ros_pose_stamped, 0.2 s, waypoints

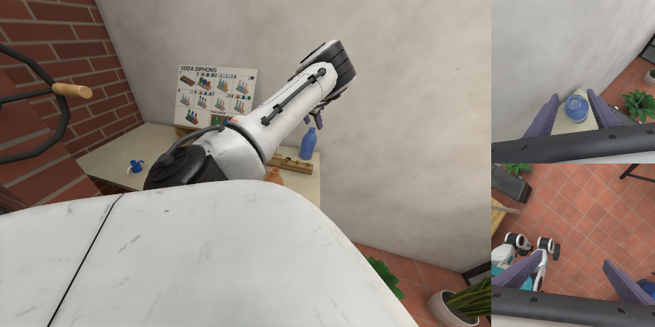R 264 -352 298, 0 0 -100, 0 -100 0, 128. L 542 741 194, 59 25 -77, 39 -92 0, 60. Base. Head 79 38. Camera 86 84 532, 15 77 -62, 98 -19 0
right_pose: {position: {x: 0.2640, y: -0.3522, z: 0.2980}, orientation: {x: -1.000, y: 0.000, z: 0.000, w: 0.000}}
right_gripper: {position: 0.1280}
left_pose: {position: {x: 0.5420, y: 0.7414, z: 0.1940}, orientation: {x: -0.921, y: -0.188, z: -0.334, w: 0.070}}
left_gripper: {position: 0.0595}
base: {forward: 0.0000, left: 0.0000, turn_left: 0.000}
head: {pan: 1.380, tilt: 0.669}

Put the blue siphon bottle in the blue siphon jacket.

right_pose: {position: {x: 0.2641, y: -0.3519, z: 0.2981}, orientation: {x: -1.000, y: 0.000, z: 0.000, w: 0.000}}
left_pose: {position: {x: 0.5413, y: 0.7415, z: 0.1733}, orientation: {x: -0.921, y: -0.188, z: -0.334, w: 0.070}}
base: {forward: 0.0003, left: 0.0000, turn_left: 0.000}
